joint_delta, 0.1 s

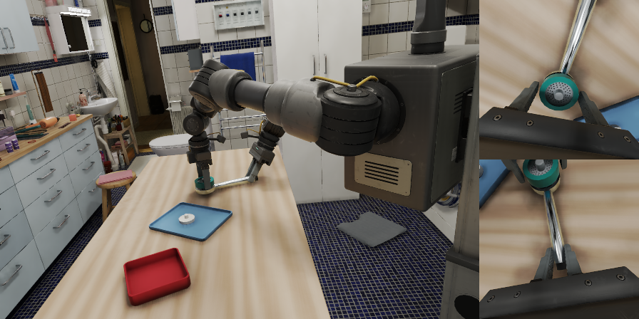R joints 72 10 -73 76 -65 -17 -103, 611 40 18, 22 48 -85, 91 -41 0, 21. L joints 101 4 -134 51 -60 34 -148, 678 191 41, 1 1 -100, -94 35 0, 77. Torso joints 717. Base. Camera -274 780 506, 74 -58 -34, -65 -76 -10

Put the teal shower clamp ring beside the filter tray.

R500500500500500500500494 L500500500500500500500485 B500500500
